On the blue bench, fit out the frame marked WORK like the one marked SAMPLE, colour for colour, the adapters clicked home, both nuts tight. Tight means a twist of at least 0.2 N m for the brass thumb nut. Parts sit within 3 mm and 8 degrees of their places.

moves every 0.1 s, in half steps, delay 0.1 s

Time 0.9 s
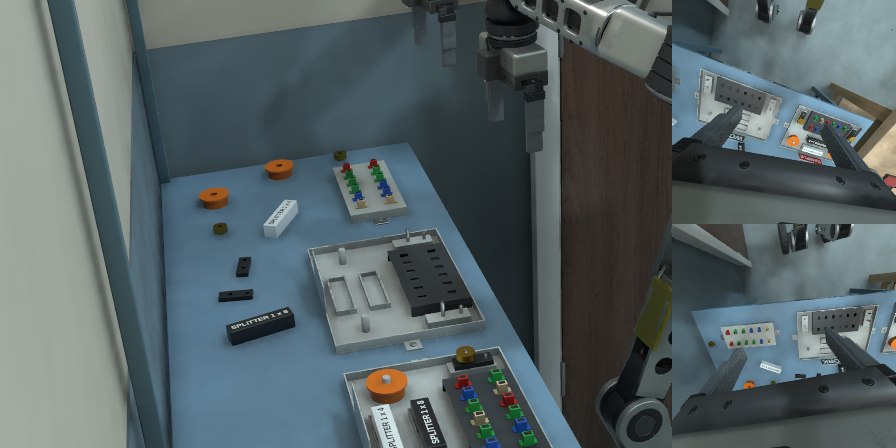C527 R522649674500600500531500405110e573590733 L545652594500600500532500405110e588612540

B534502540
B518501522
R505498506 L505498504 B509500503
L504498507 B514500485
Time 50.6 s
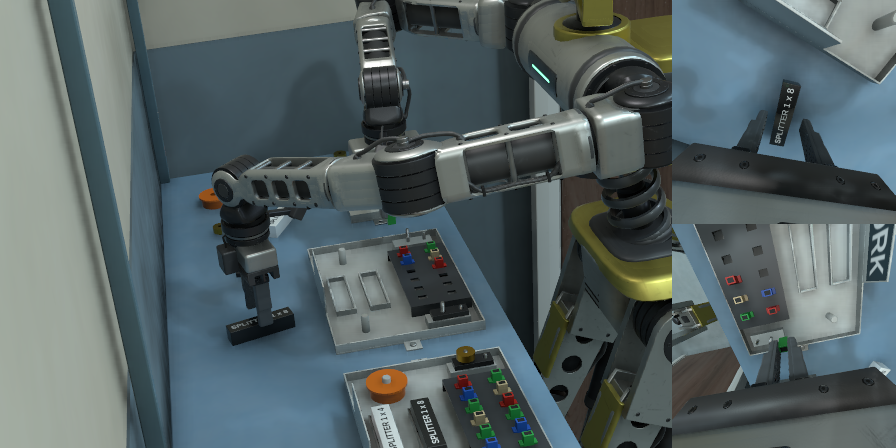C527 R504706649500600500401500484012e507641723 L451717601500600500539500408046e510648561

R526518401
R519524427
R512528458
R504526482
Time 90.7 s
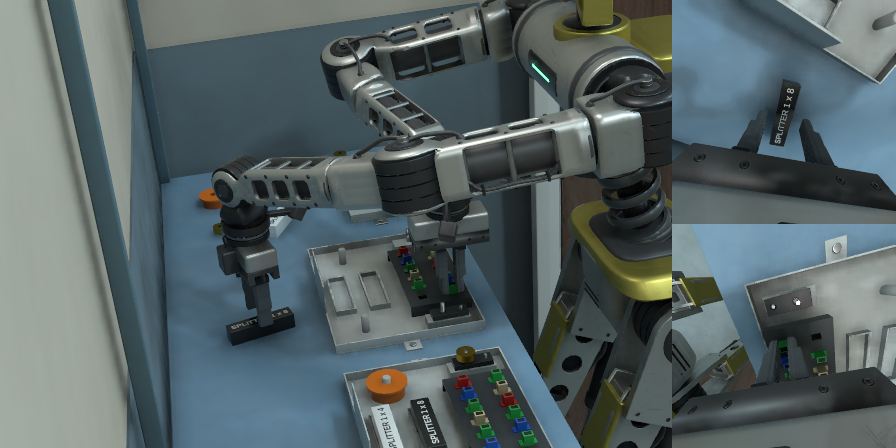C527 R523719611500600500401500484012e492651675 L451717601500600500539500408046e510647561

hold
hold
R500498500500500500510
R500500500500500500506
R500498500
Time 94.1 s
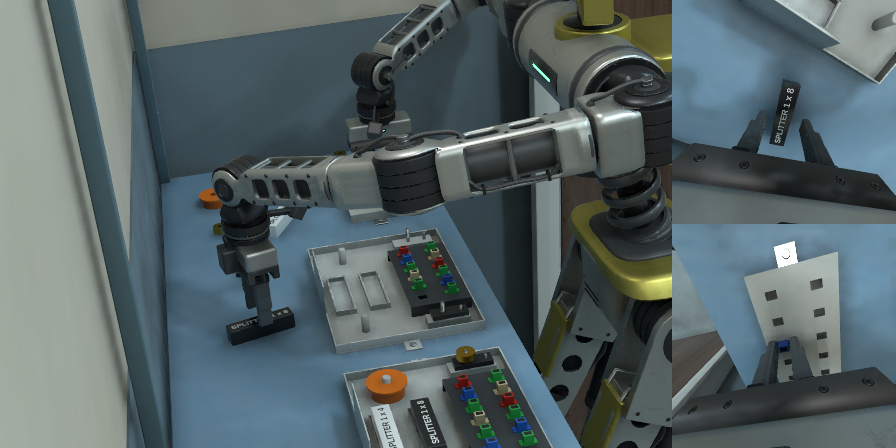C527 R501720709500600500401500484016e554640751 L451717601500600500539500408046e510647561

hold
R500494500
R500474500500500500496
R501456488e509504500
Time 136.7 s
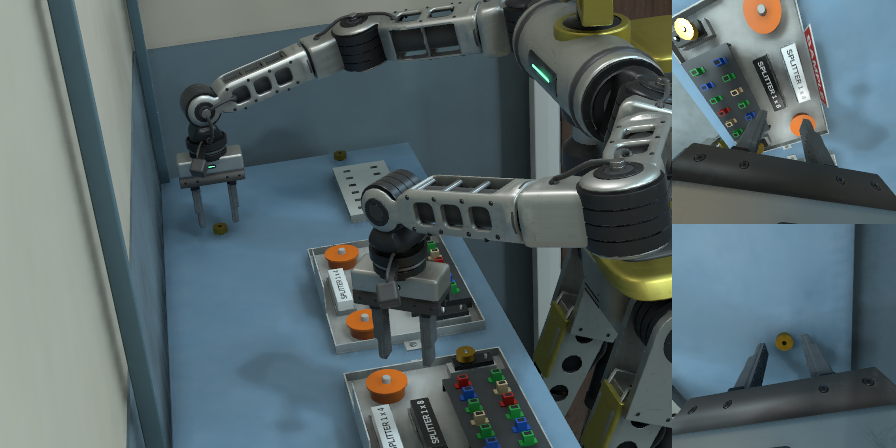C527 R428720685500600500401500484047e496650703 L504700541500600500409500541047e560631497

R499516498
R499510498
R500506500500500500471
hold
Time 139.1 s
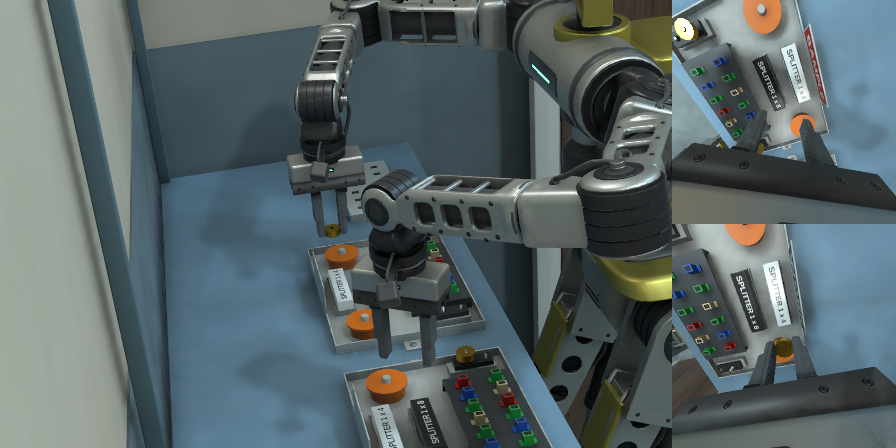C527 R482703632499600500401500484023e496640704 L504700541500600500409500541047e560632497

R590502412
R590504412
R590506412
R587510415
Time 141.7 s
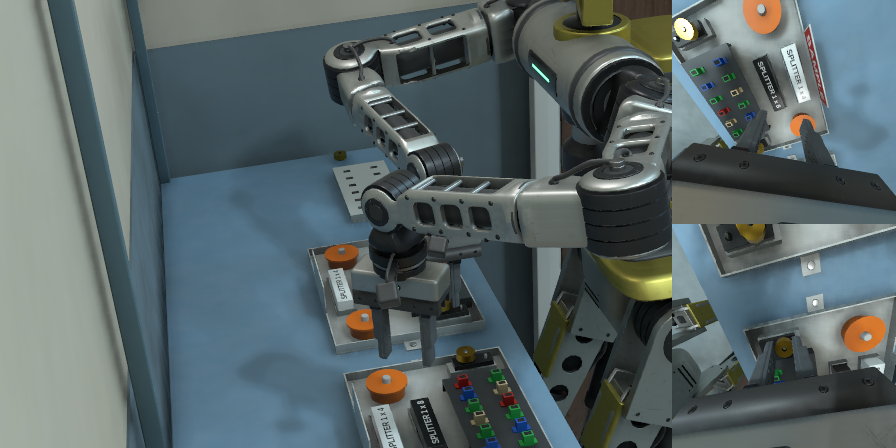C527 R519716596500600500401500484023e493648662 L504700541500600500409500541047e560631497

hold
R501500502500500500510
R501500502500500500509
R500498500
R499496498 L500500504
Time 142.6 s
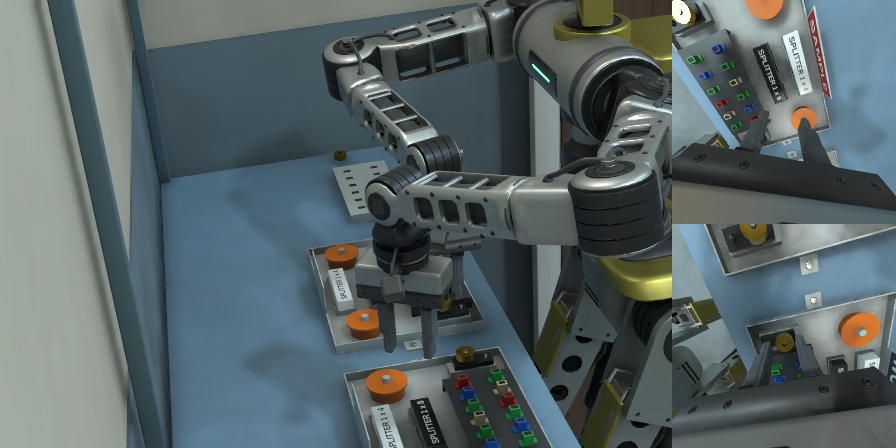C527 R519713597500600500401500484032e493647663 L506701546500600500408500539037e558631498

R476484602 L526508608500486500500
R470490621 L530510615500486500500e420488545
R468494631 L533510618500486500500e413488558
R469496633 L533512618502484499500e410496570
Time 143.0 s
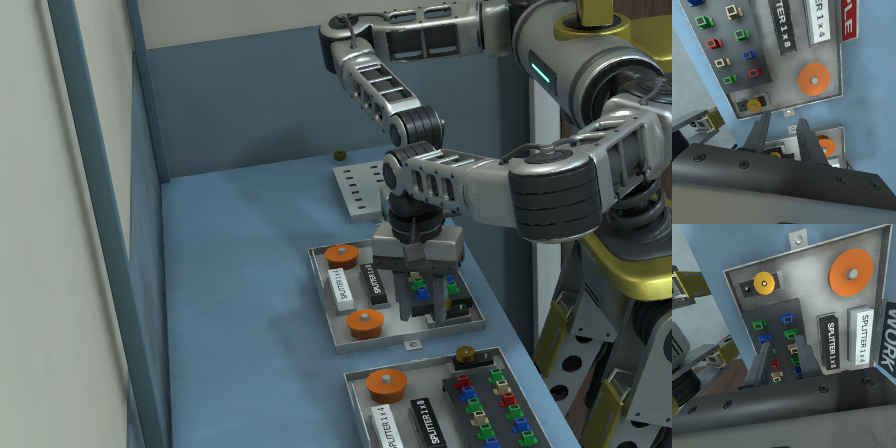C527 R513710619500600500401500484041e491643684 L511702569500600500405500530037e544630505

R469498633 L530516612502484499500e414504578
R469500633 L528518603502484499500
R469500633 L521520577
R468498631 L513522552
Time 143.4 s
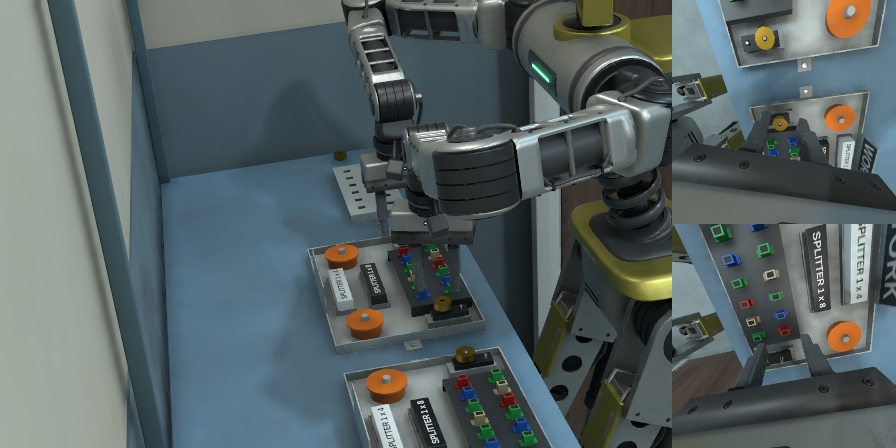C527 R506709648500600499401500484047e501641715 L518706592501600500402501520037e526630521

R470498630 L506522526
R471500632 L502520508
R469500633 L500516500
R467500634 L499512498
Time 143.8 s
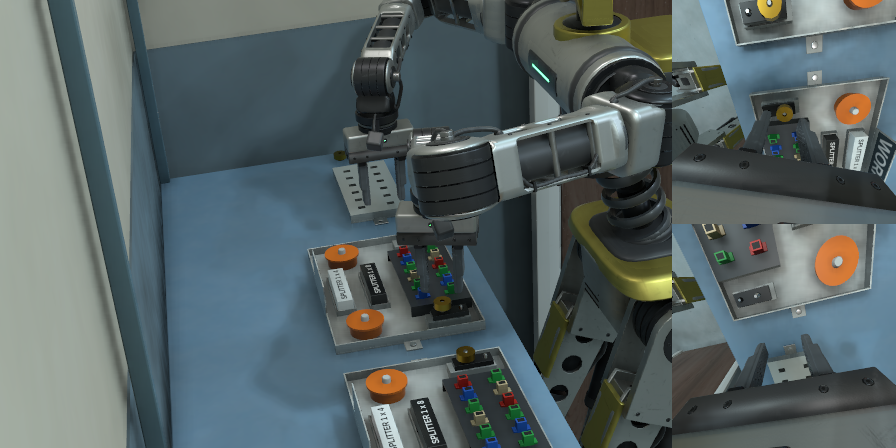C527 R500709675500600499401500484047e524640739 L519710597501600500402501519037e521633528

R466502632 L499510498
R468502631 L500508500
R468502631 L500504500
R471502632
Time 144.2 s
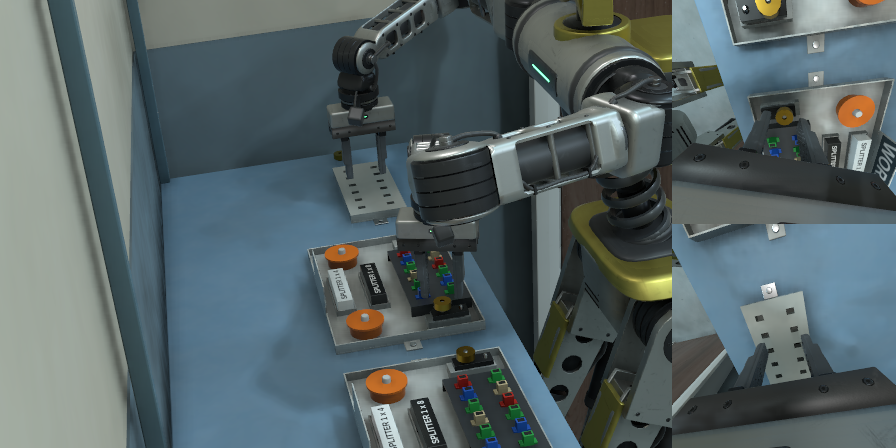C527 R493709703500600500401500485047e545640749 L519712597501600500402501519037e521635528

R471504632
R468504631500498500500
R468506631
R468510626
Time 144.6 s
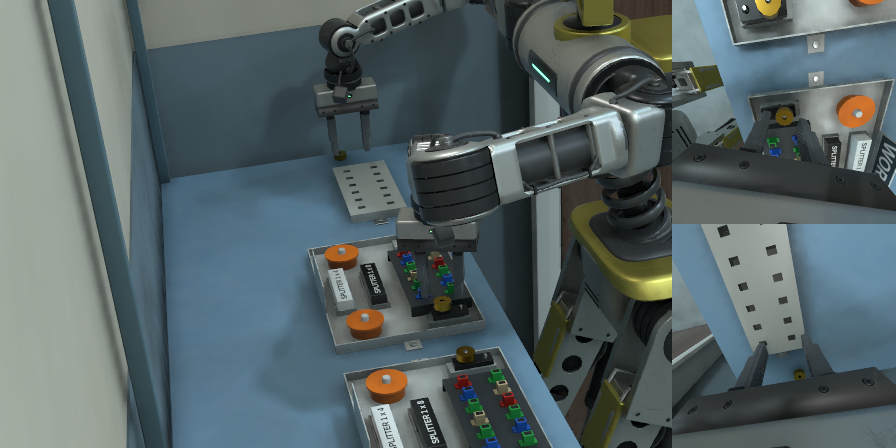C527 R486710731501600499401500484047e554640751 L519712597501600500402501519037e521635528

R471520611
R477530588
R487538549
R495536516
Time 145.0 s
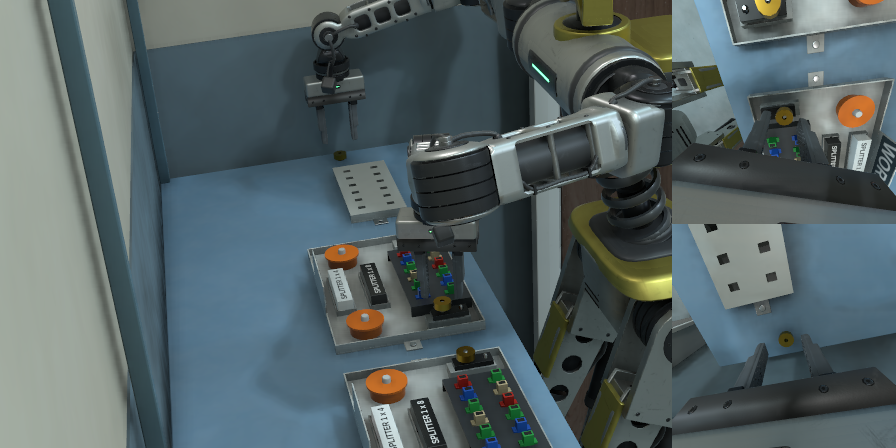C527 R481715753500600499401500484047e551640750 L519712597501600500402501519037e521635528

R498526501
R499514498
hold
hold
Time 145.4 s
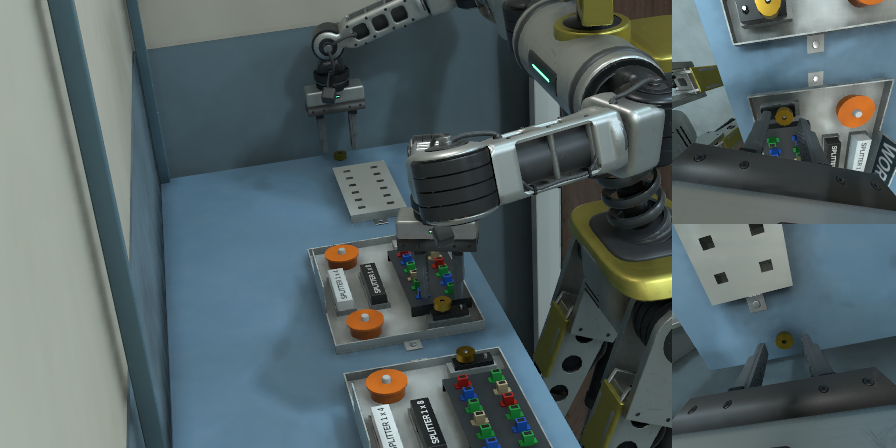C527 R481720754500600499401500484047e549641750 L519712597501600500402501519037e521635528

hold
hold
R500506500 L502508499
R500512500 L502514499
R500516500 L500518500
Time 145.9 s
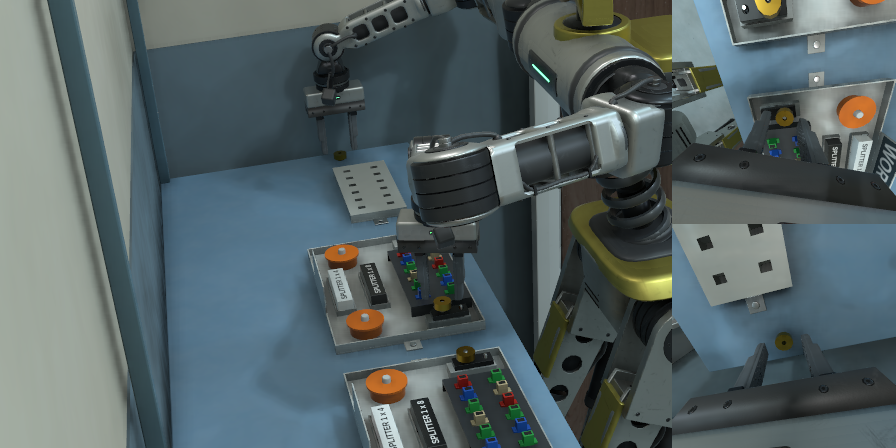C527 R481720754500600500401500484047e549641750 L519713597501600500402501519037e521635528

R500516500 L500516500
R500512500 L500512500
R500506500500500500471 L500508500500504500481
L500504500500530500500
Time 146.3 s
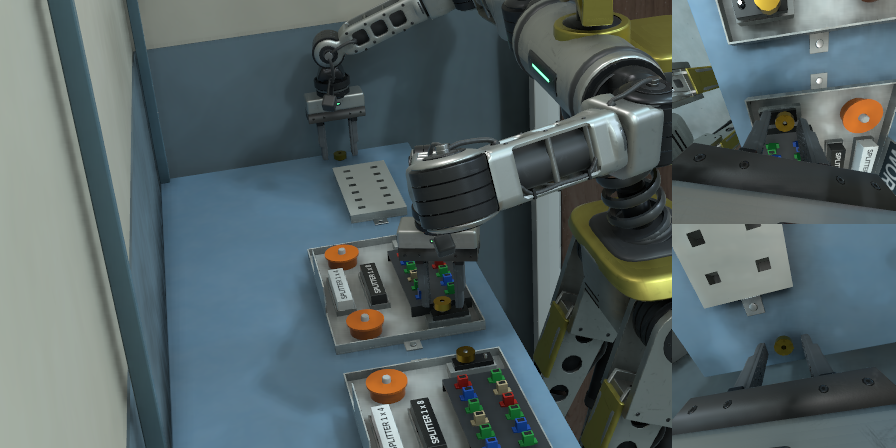C527 R481723754500600500401500484047e547641750 L519716597501600500402501519035e520637528

R501502502 L502500499500562500500
L502500499500592500500e497486508
R501500502 L502500499500610500491
R501490502502500499492 L502500499501618502500e498480505
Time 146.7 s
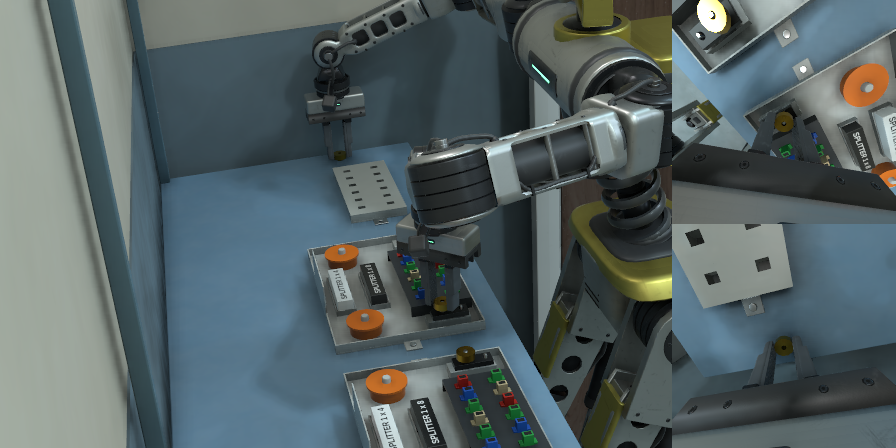C527 R481723754500600499401500484024e547642749 L519716597501600500424500564025e520636529

R501474497 L502502499501620502500
R503452483 L502502499501620502500
R510438466500498500500 L502502499500620500500
R517440437500486500500 L504502498500620500500e498484505
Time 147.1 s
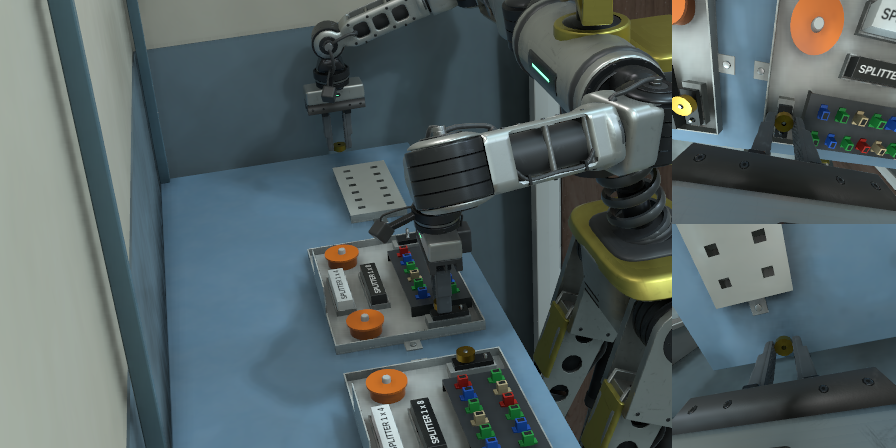C527 R481716752500600500401501483024e549641750 L519716597500600500500500600025e519633530

R525450413500470500500 L504502498500618500500
R527464408500440500500 L504502498500618500500
R524476411497412499500 L504500498500620500500e498488510
R527486408497398499500 L504500498500620500500
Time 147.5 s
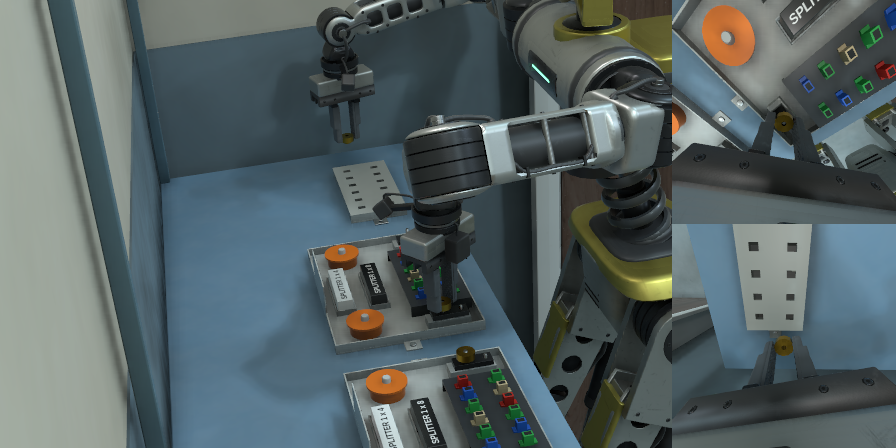C527 R486707734500600501412500453024e555640751 L519716597500600501576500565025e519630531

R530490400499396498500 L504502498500620500500e498484510
R531492390500398500500 L501502497498620501500
R531496381500398500500 L501502497498620501500
R536498376499398498500 L501500497500618500500
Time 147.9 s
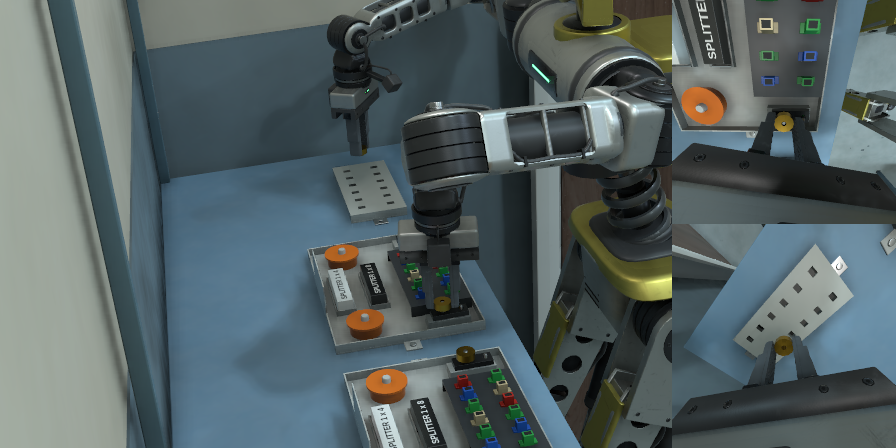C527 R492705713500600500468500405024e554640751 L519716597500600500599500483025e519627533

R536500376499398498500 L501500497500618500500e499486507
R534500382499398498500 L501500497500620500500
R531502390498398501500e421504473 L501500497501620502500
R528502400498398501500e422504466 L501502497501620502500
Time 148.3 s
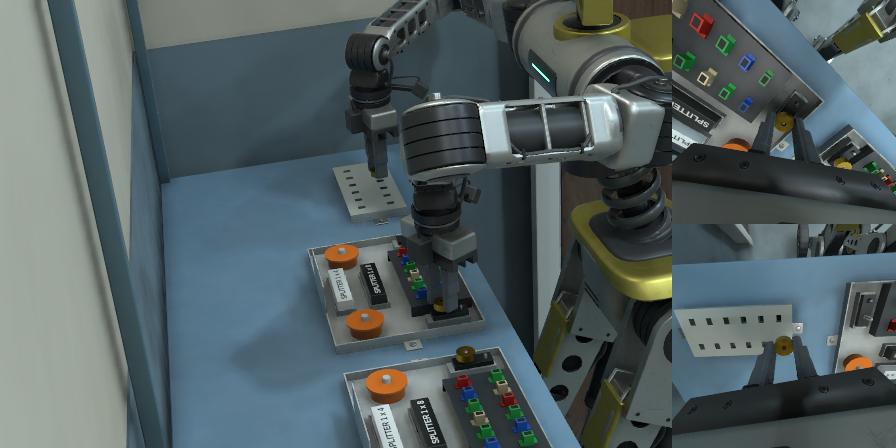C527 R500705687500600501542500409024e541641748 L519716597501600500551500414025e518625534

R525502409500400500500e418504459 L502500499501620502500
R528506409499416498500e416506451 L502500499498620501500
R526508410499436498500 L502500499500620500500
R522512419500466500500 L502500499500618500500e499490507
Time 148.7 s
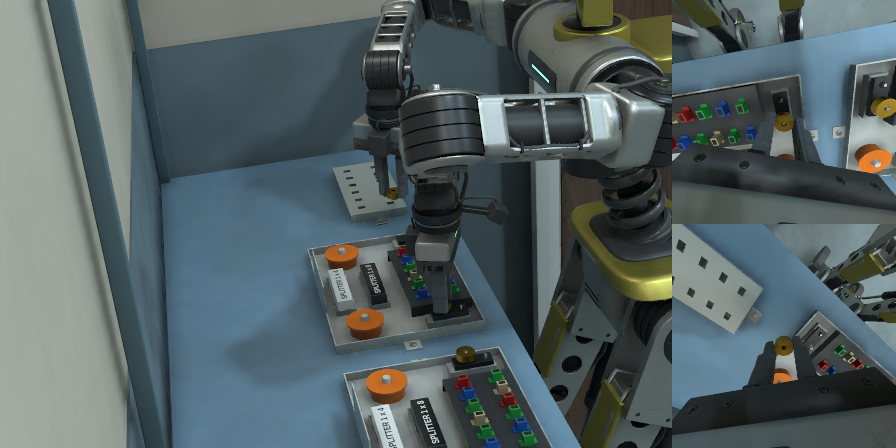C527 R506706667500600500589500455024e523642739 L519716597500600500467500406025e518622536

R518518435500488500500 L502500499500616500500
R510524463 L502500499500602500500
R505524488 L502500499500582500500
R502518499 L502500499500548500500
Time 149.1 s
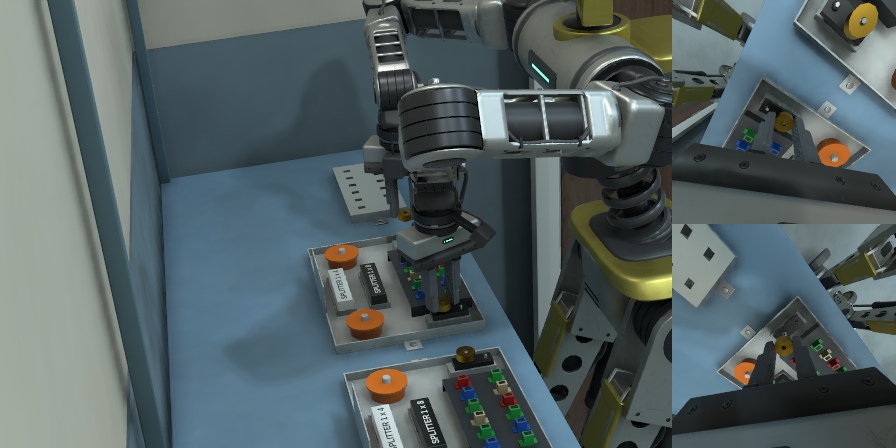C527 R509710656500600501594500465024e511645727 L519717597500600500410500456025e518621537

R500512500 L502500499500518500500
R500506500
hold
hold
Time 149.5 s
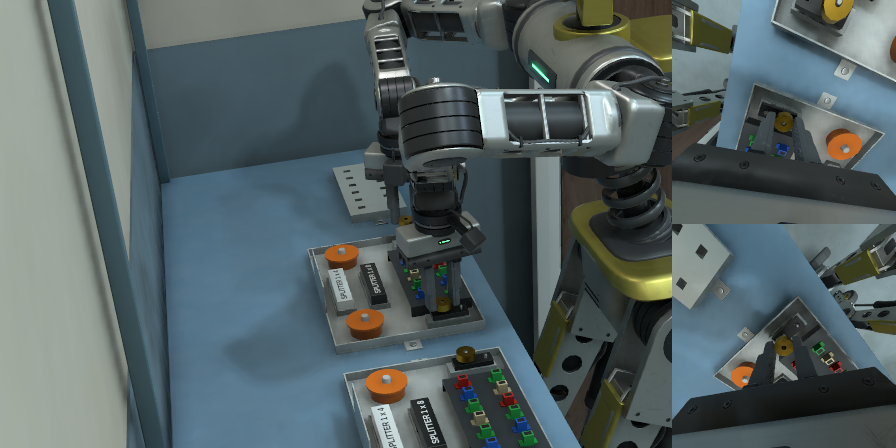C527 R509712656500600500594500465024e511646727 L519717597500600500405501470025e518621537

R500502500
R500506500
R500510500
R500512500
R500512500
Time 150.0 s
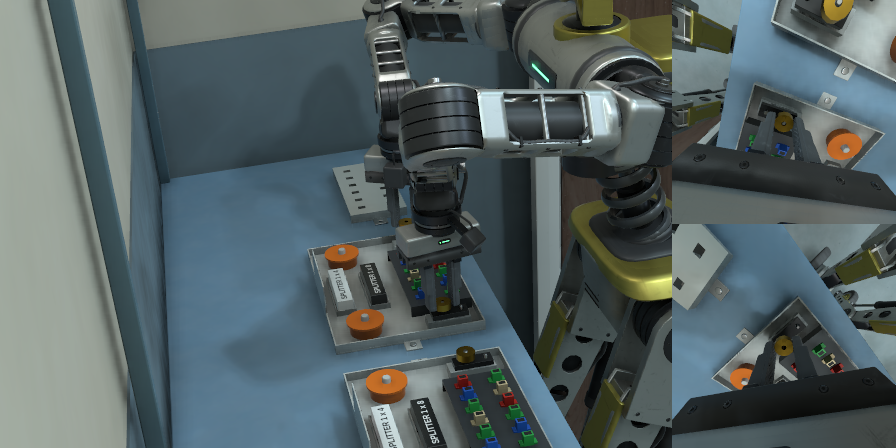C527 R509714656500600500594500465024e511647727 L519717597500600500405501470025e518621537

R500512500
R500510500
R500508500
hold
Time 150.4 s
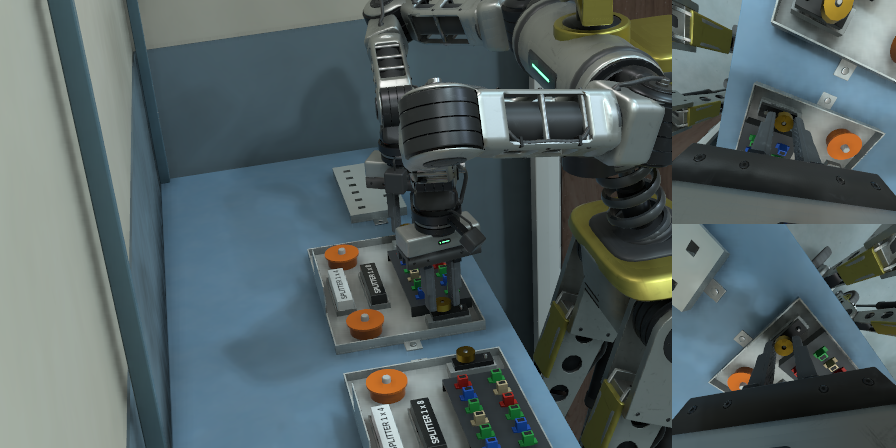C527 R509716656500600500594500465024e511648727 L519717597501600500405501470025e518621537

hold
R499502498500532500500
R498502501500566500500
R498502501500592500504
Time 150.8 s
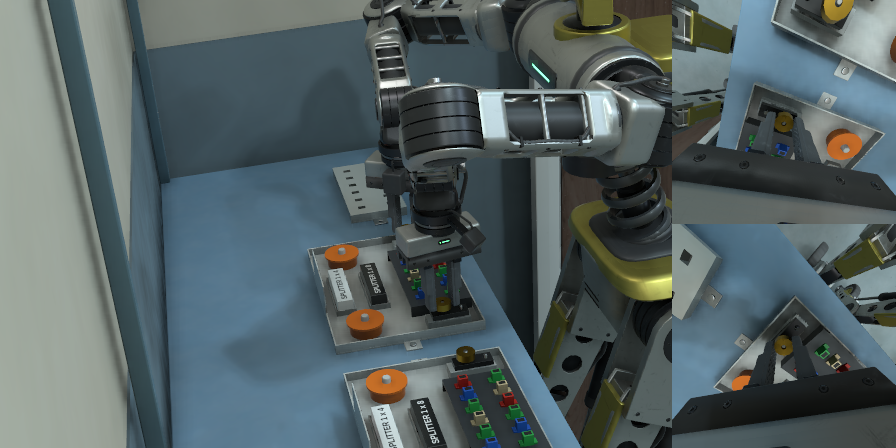C527 R509716656500600500587500451023e511649727 L519717597500600501405501470025e518621537

R499502503500608500500
R499502503500616500500
R499502503500618500500
R499502503500620500500e505510502
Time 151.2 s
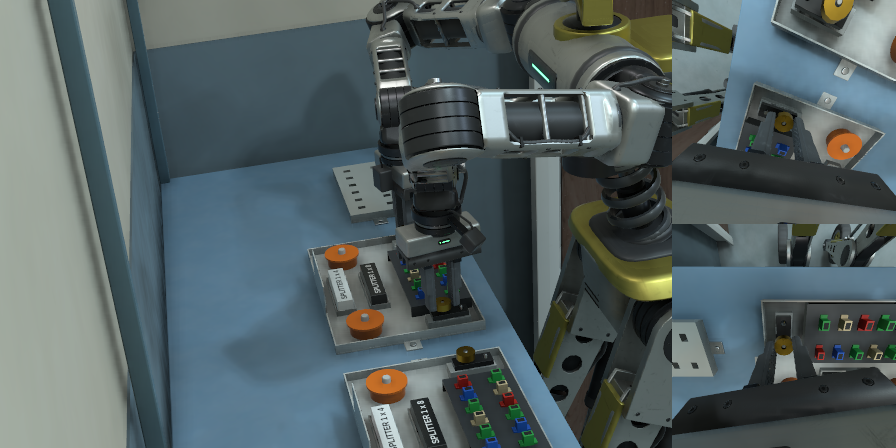C527 R509716656500600500528500404023e512651727 L519717597500600501405501470025e518621537

R501502502500620500500
R501502502500620500500
R501502502500618500500
R501502502500618500500e504510500
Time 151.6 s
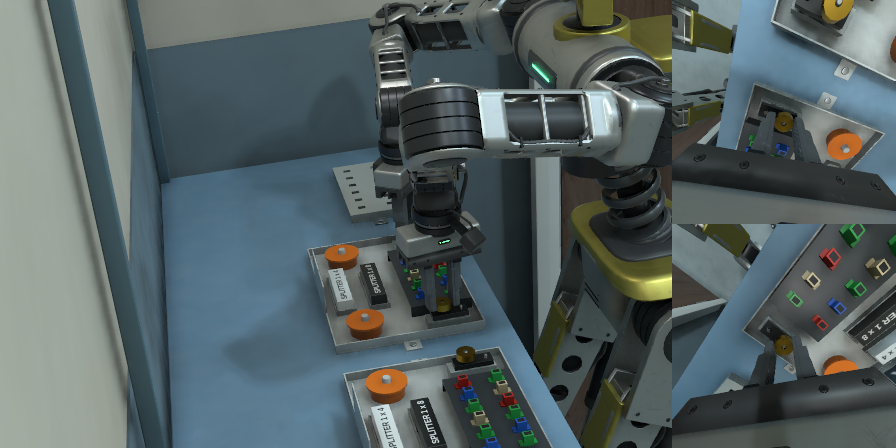C527 R509716656500600500445500416023e513654728 L519717597500600501405501470025e518621537

R501502502500620500500
R503502501500620500500
R503502501500618500500
R503502501500618500500
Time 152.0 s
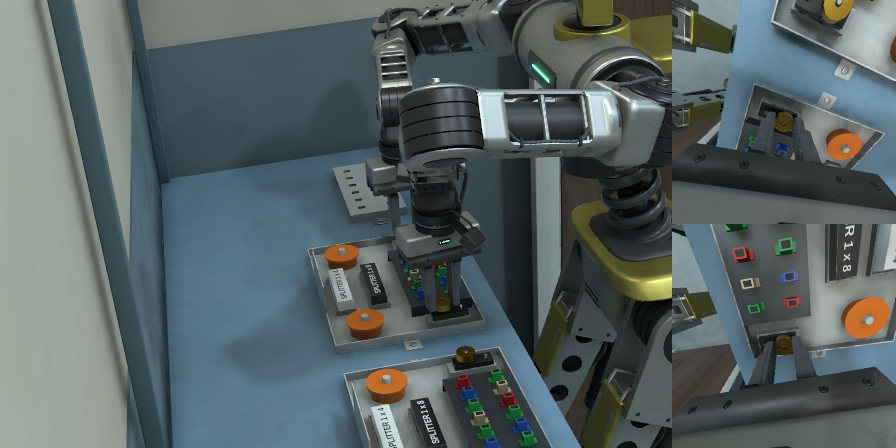C527 R509716656500600500401500487023e514656728 L519717597500600501405501470025e518621537

R503500501500618500500e504510498
R502502499500620500500
R502502499500618500500
R502502499500618500500
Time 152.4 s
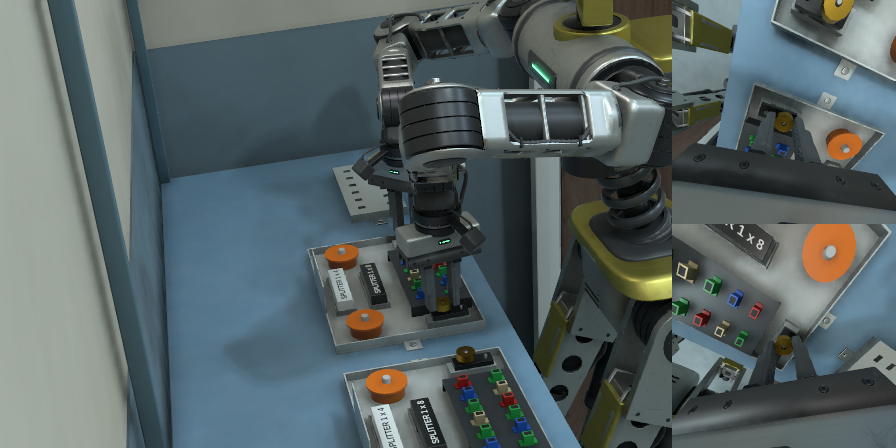C527 R509716656500600500426500567023e515659728 L519717597500600501405501470025e518621537

R502502499500618500500e504512498
R502502499499618498500
R502500499499618498500
R501500497500618500500
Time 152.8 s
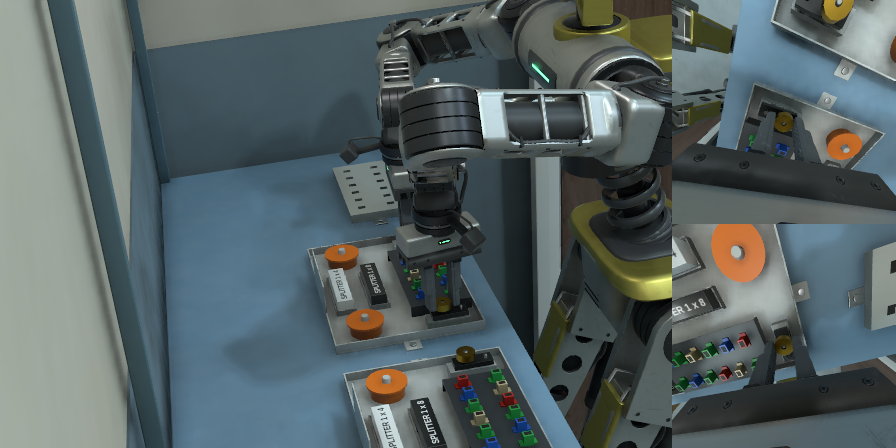C527 R509717656500600500502500600023e516662728 L519717597500600501405501470025e518621537

R499500498500618500500e503512496
R499502498500618500500
R499502498500614500500
R499500498500600500500
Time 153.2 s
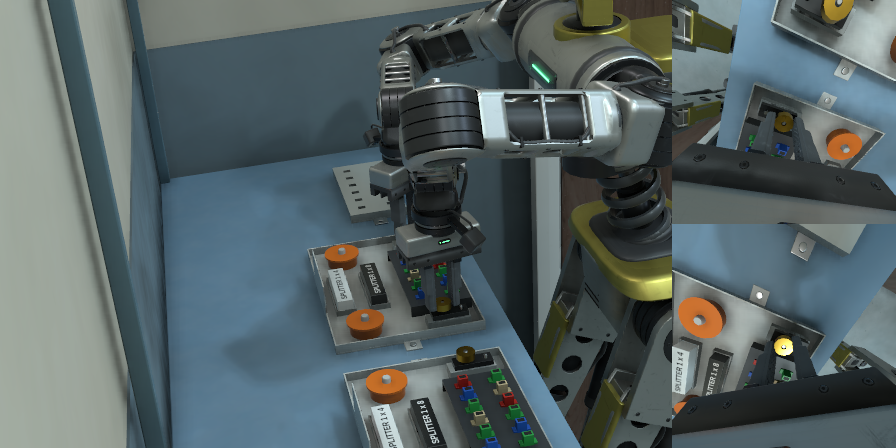C527 R509717656500600500577500564023e517665727 L519717597500600501405501470025e518621537

R500500500500580500500
R500500500500548500500
hold
hold
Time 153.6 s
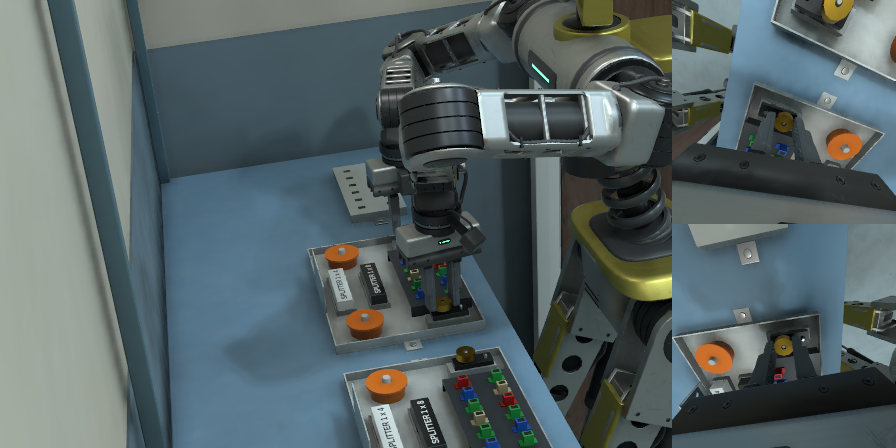C527 R509717656500600500598500521023e518668727 L519717597500600501405501470025e518621537

hold
R500502500500468500510 L502500499498468501510e498496505
R500502500500434500509 L502500499498434501508
R500500500500408500500 L502500499500406500500
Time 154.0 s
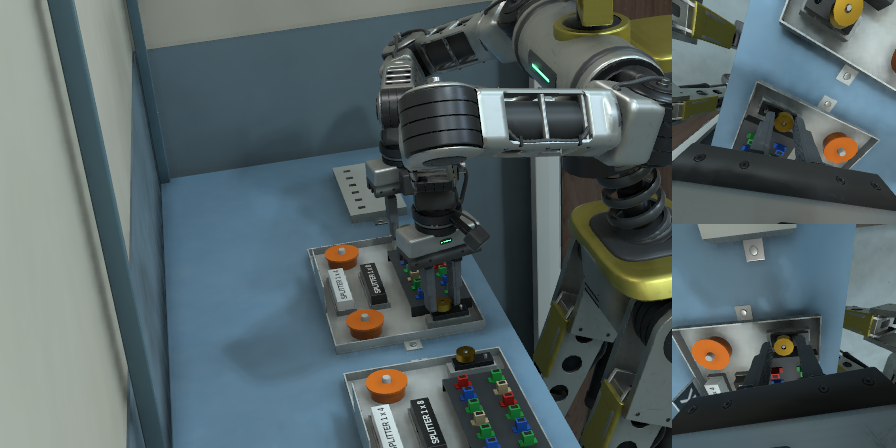C527 R509717656500600500593500536033e518667727 L519717596500600500410500456035e518621537

R500500500500392500500e493480504 L500500500500390500500e502508495
R500500500500382500500 L500500500500382500500
R501500502500380500500 L498500501500380500500
R501498502500380500500 L498500501500380500500e500508496
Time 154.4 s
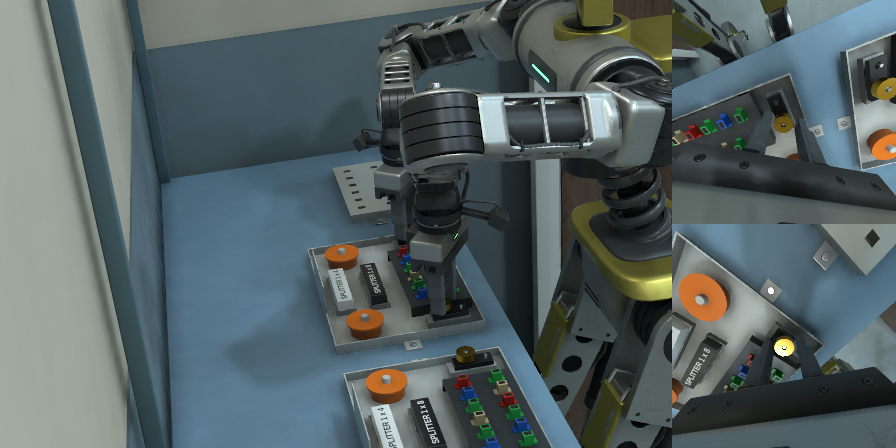C527 R509717656500600500540500592032e516664728 L519717596500600500469500405033e518622536

R501500502500380500500 L498500501500380500500
R498500501500382500500 L500500500500380500500
R500500500500382500500 L500500500502380499500e502508495
R500500500500380500500 L500500500500382500500
